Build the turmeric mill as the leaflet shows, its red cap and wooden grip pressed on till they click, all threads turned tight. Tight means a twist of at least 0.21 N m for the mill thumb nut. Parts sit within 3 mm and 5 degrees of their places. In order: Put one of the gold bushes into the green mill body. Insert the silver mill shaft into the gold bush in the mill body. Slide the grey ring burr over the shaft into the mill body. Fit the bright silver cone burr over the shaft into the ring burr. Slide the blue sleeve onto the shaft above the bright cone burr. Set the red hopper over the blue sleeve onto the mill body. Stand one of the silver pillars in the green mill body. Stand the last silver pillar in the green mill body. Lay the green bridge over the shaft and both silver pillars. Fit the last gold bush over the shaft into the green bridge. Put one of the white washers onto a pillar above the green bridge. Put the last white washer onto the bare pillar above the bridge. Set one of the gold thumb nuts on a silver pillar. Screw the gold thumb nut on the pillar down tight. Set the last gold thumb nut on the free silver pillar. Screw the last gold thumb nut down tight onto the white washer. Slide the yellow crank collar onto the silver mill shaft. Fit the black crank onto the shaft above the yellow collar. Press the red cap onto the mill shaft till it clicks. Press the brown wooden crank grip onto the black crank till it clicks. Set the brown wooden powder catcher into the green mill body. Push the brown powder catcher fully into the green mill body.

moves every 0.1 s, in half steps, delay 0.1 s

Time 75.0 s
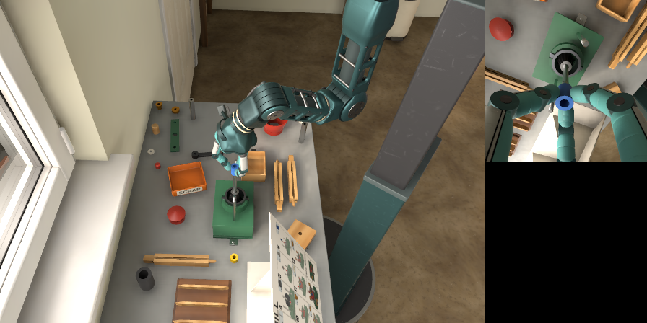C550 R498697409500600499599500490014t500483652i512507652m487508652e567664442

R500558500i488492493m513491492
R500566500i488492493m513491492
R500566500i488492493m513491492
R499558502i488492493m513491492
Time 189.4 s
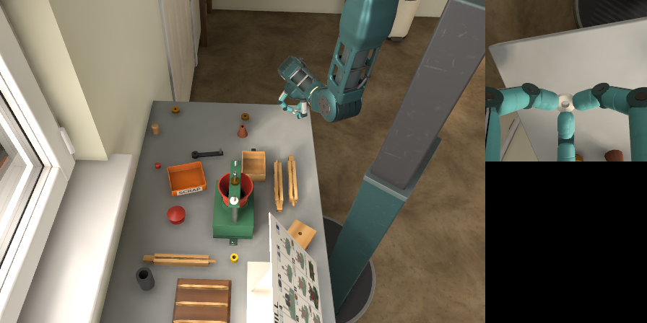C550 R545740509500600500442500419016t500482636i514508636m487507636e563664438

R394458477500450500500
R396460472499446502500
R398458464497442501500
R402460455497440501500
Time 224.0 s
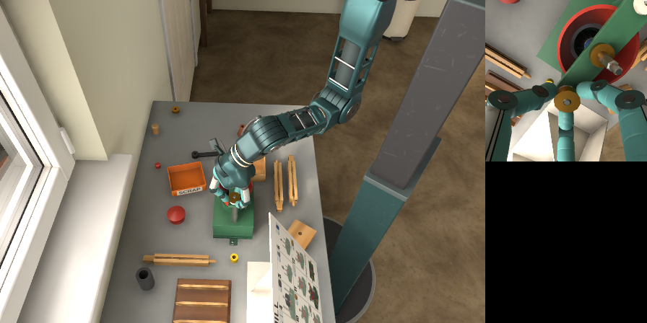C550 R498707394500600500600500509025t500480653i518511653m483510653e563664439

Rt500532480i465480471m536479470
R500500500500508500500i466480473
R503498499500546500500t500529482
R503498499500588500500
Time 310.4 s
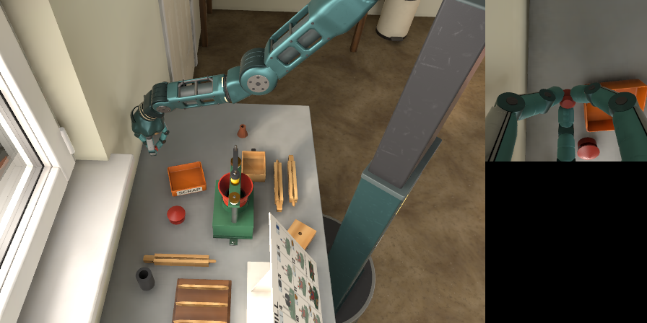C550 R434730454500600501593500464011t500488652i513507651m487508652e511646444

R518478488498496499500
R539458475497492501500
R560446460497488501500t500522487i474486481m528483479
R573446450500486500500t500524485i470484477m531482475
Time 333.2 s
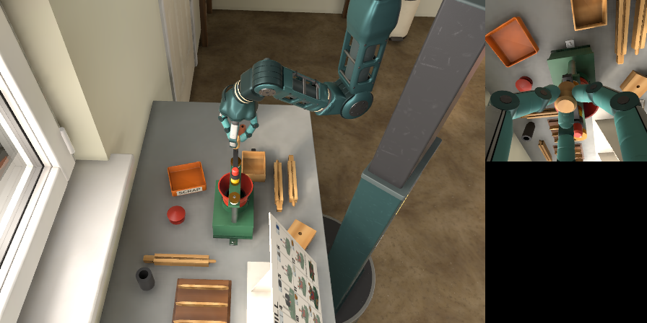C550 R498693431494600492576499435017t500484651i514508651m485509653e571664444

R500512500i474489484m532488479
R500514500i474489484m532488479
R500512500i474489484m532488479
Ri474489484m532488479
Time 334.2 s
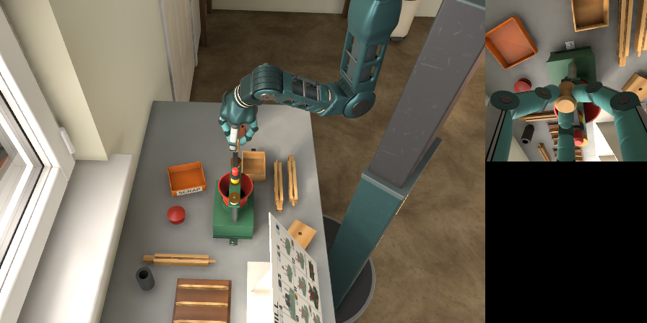C550 R498696431494600492576499435017t500484651i514508652m485509653e572664444

R500514500i473489483m533488478
R500514500t501523488i472488482m534487477
R501518498t501525485i468486478m537485473
R501522498t501528483i466484475m539484469
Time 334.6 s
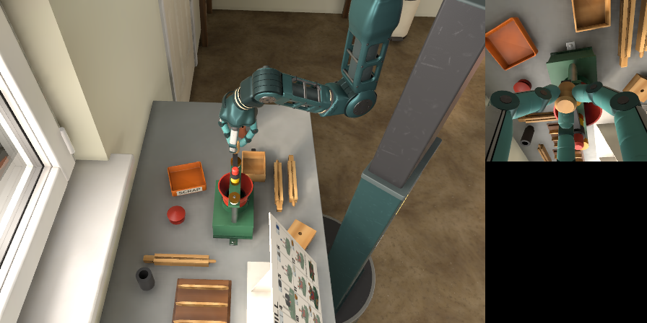C550 R498698432494600492576500435017t500483652i514508651m485509652e573664444

R501522498t501529481i464483473m540483468
R502524496t500530481i466480471m537479469
Ri466480472m537479470
R502520496
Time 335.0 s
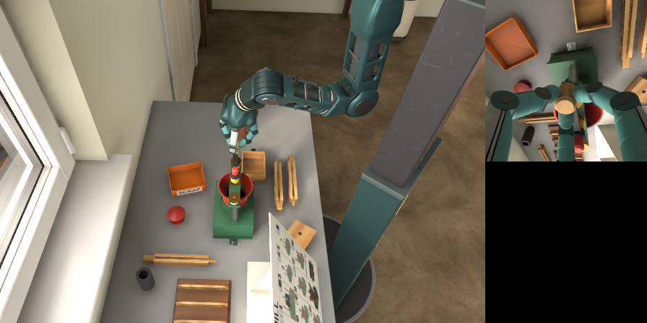C550 R498699432493599492576500435016t500484651i514508651m485509652e573663445

R502512496
R501502498
R501496498
R501490498
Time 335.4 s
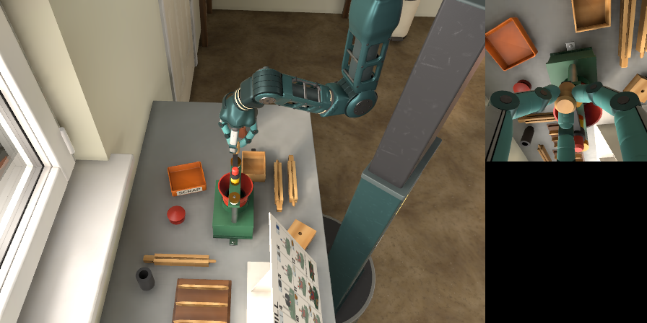C550 R498698432494600492576499435017t500484651i514508651m485509652e573664444

R501488498
R500490500t500528483i468481474m536480471
R500492500t500522488i474485482m530483479
Rt500521489i475486483m529483480
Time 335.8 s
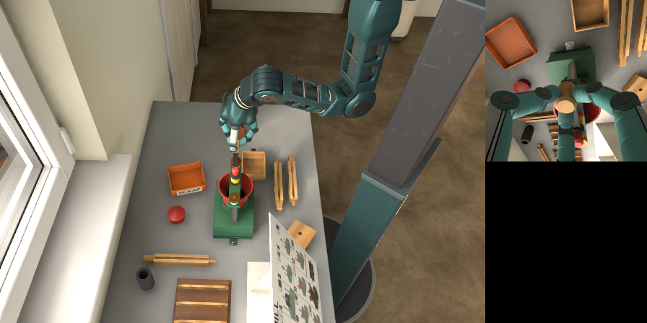C550 R498696431494600493576500435017t500484651i514508651m485509653e572664444

hold
hold
R500504500t500512494i485492491m517490490
R500508500t500501499i498499499m502499499
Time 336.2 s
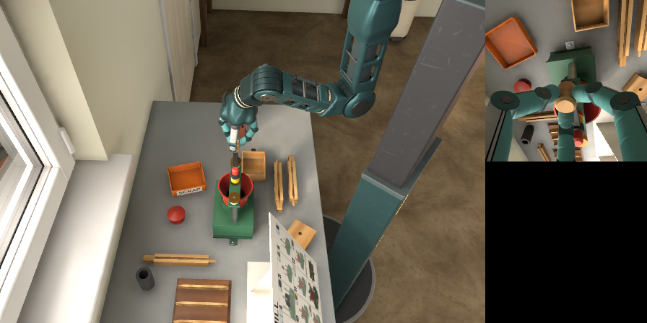C550 R498696431494600493576500435018t500483652i514508651m484509653e572664444

R502506501t500499500i501500500m499500500
Rt500499500i501500500m499501500
Rt500499500i501501500m499501500
R500498500t500498500i502501500m498501500
R500486500t500493500i506504500m494504499
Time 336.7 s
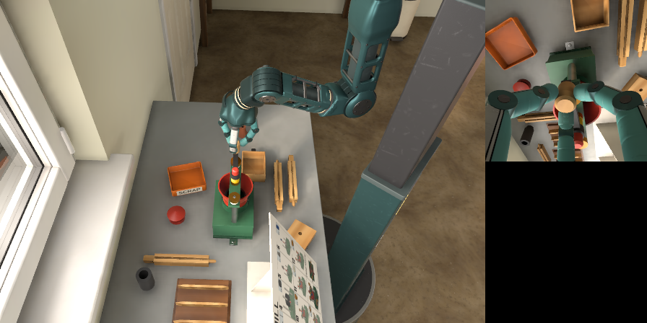C550 R498697431494600492576499435023t500481652i516509652m482510653e573664444

R500472500m495503499
R500462500
R498462499
R500476500
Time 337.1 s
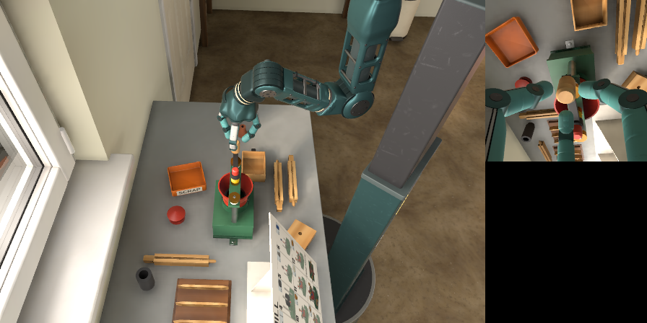C550 R498691431494600492576500435035t500474652i522513652m477513652e570664443

R500492500
hold
hold
hold
Rm501500500
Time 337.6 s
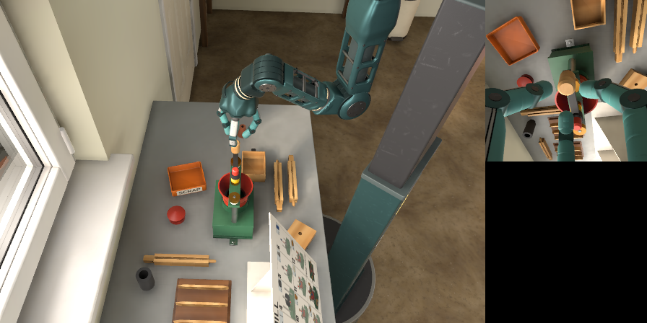C550 R498689431494600492576499435036t500474652i522513652m477513652e569664443

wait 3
B499500496
B495500484
B489500466
R502498501 B483501449
B479501437
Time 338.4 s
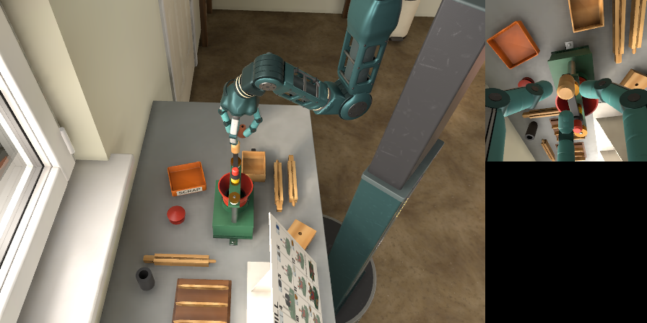C550 R500689435494600493572499431036t500474652i522513652m477513652e573664441

B477501431
B477501430
B478501433
B481501442
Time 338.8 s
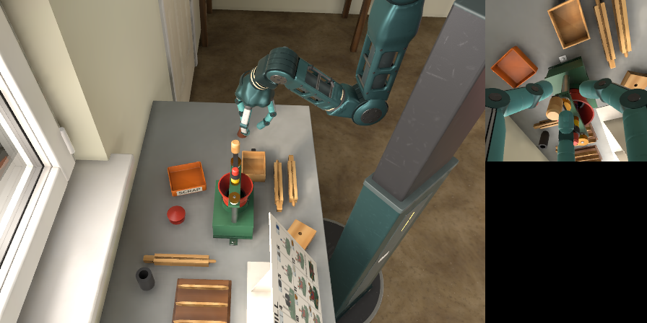C550 R510689443492600494557499418036t500474652i522513652m477513652e582664436

B485501456
B491500474
hold
R498502500
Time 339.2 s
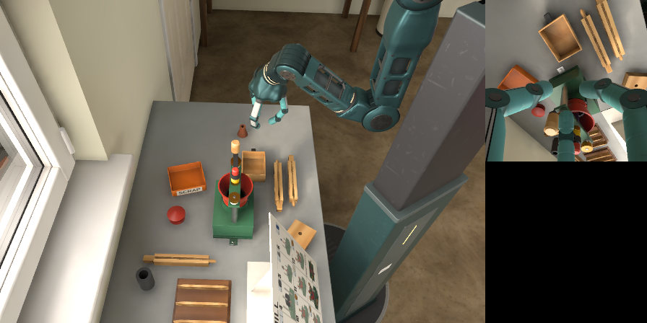C550 R516689447492600495547500412036t500474652i522513652m477513652e586664433

hold
hold
hold
hold
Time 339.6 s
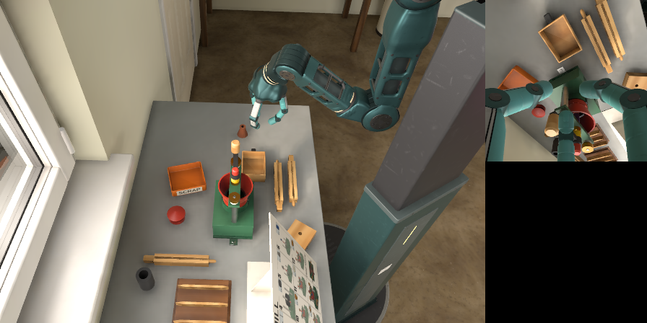C550 R515689447492600495548499412036t500474652i522513652m477513652e586664433

R478506497500502500500
R450516498498504500500t500505499i495497499m506496498
R420526500496506500500t500502500i499500500m502499500
R404532501496510498500t500504499i495497498m505497498
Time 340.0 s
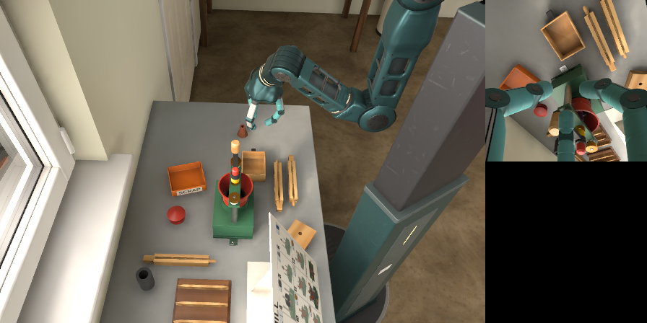C550 R509691447492600494546499411031t500476652i521512652m480512652e578664433

R394534499496514498500t500499501i501501501m498501501
R392534499496518498500
R392536501494522498500
R392536503492526498500
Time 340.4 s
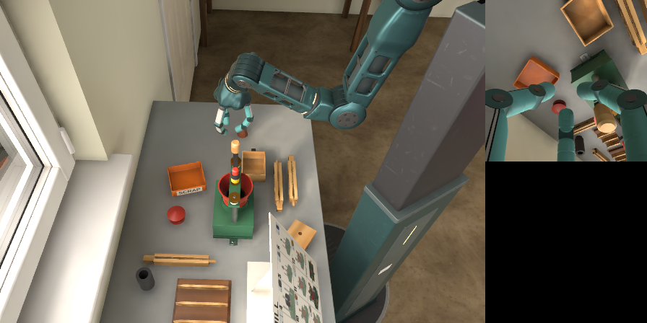C550 R488698447494599492536495407031t500476653i521512652m479512652e558661433

R390536507492532496500
R394536511490538494500
R413532517488550492500
R443528524488560490500
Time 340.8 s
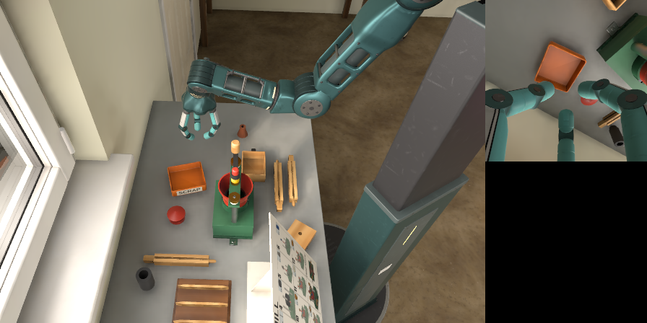C550 R466706448495599486513487402032t500476653i521512652m479512652e534650436

R495528534488564490500
R543528539488564492500
R583534538490556498500
R599536535494546504500
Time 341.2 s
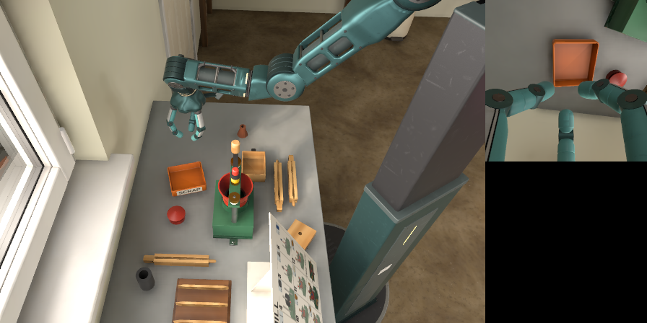C550 R466711455494598480468479408032t500476653i521512652m479512652e532649441

R609538531496540504500
R607536529496538504500
R607538527496536502500
R605538525496536500500
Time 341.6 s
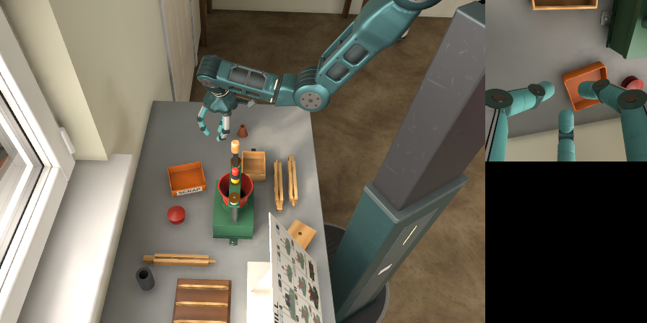C550 R485718461486597480446476419032t500476653i521512652m479512652e548657441

R605538525494538494500
R597538525492540486500
R571538518487536474500
R542536511483530465500
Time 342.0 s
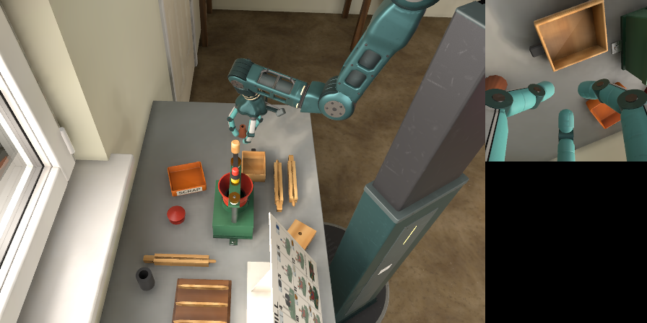C550 R509727466485597480423476441032t500476653i521512652m479512652e563662441

R518532507487520472500
R508532504493512482500
R504524502
R502512500498502496500
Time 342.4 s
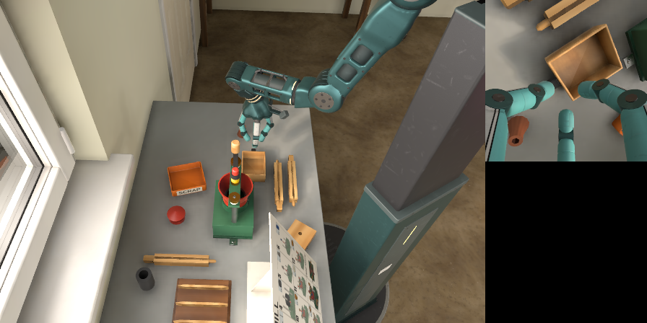C550 R513734467499596473413486454032t500476653i521512652m479512652e555659446

hold
hold
R500500500
hold
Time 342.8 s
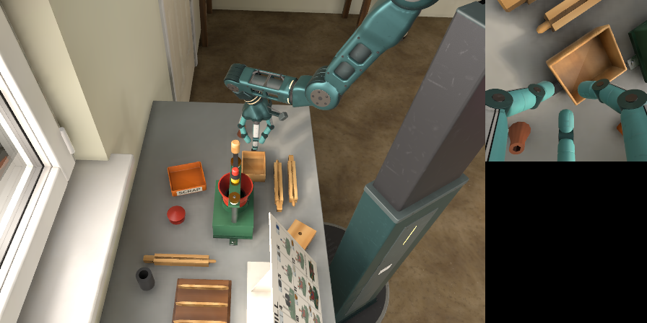C550 R513735467499596472412486454032t500476653i521512652m479512652e554659446

R500502500
R498516502502498500500
R498532502502496500500
R498538502
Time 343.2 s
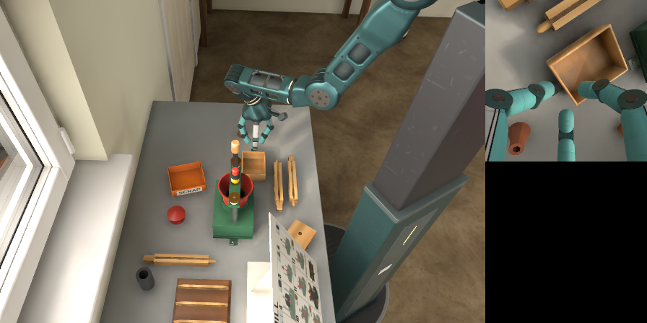C550 R513736467500596473412486454032t500476653i521512652m479512652e554659446

R498536502
R498532502
R500530500
R500526500
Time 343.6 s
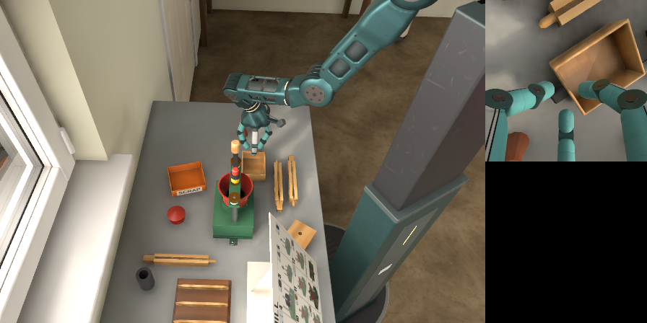C550 R513744468500596473413487452032t500476653i521512652m479512652e550657448

R500522500
R500514500
hold
hold
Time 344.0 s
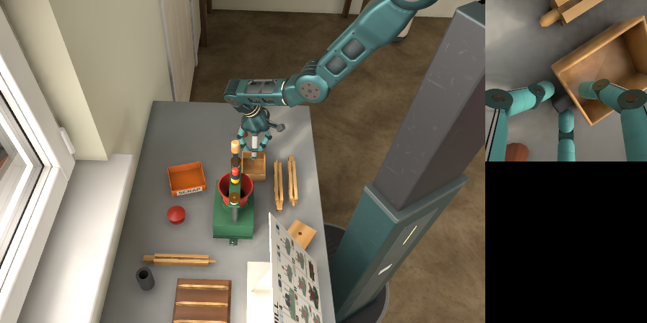C550 R513748468500596473413487452032t500476653i521512652m479512652e548656449

hold
Rt500503500i498499500m502499500
Rt500505500i496498500m504498500
Rt500506500
Rt500505500i496498500m504498500
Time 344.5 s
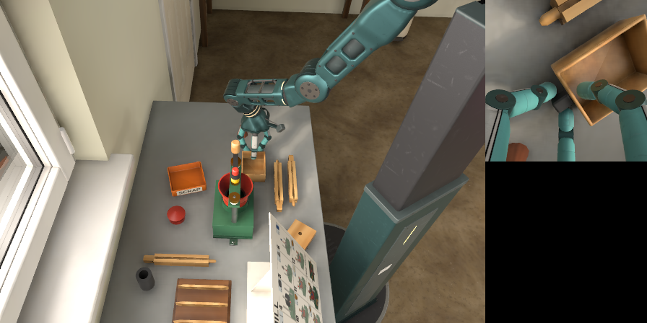C550 R513748468500596473413487452026t500480653i519511652m481511652e548656449

Rt500505500i496498500m504498500
Rt500506500i496498500m504498500
Rt500501500i495497500m501500500
Rt500505497i493496496m507496496
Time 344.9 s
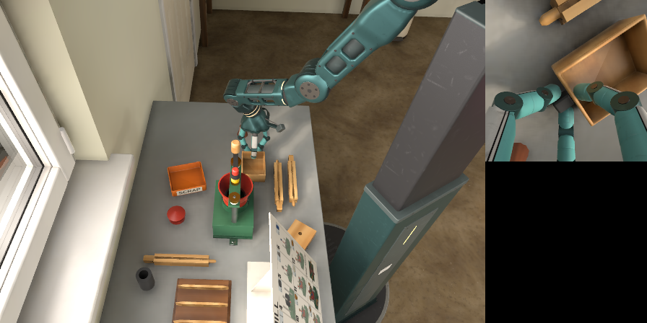C550 R513748468500596473413487452018t500484654i515509653m484509653e548656449

Rt500514492i483490489m518490489
Rt500522487i475486482m527484481
R500496500t500523486i475486481m528484480
R500476500t500522487i477487483m527484481
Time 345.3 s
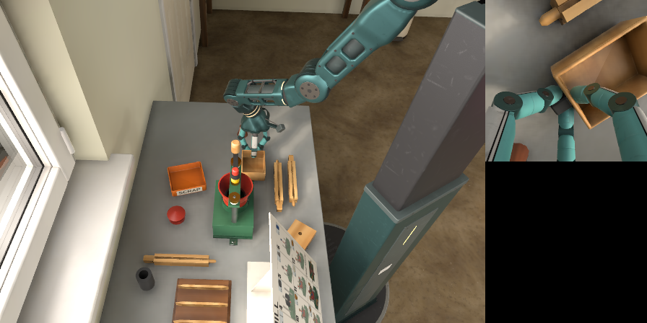C550 R513748468500596473413487452013t500486652i512507650m486508651e548656449

R500452500500496502500i477487484
R500432500502486504500m527484481
R502424498506472508500m527484481
R502436498508456510500
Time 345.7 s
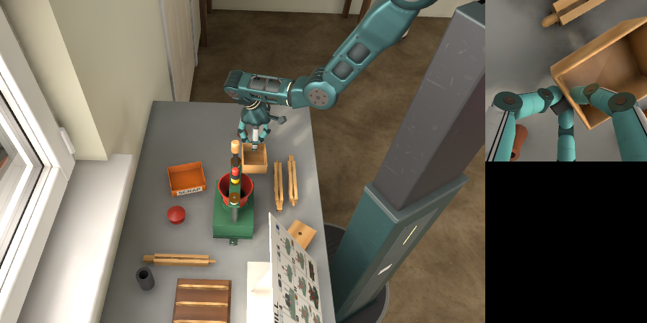C550 R512736468500597475418485444012t500486652i511506650m486508651e556660445

R502454498510444512500
R500470498512438512500
R500474498512436512500
R502476498512434512500i478488485m527483481
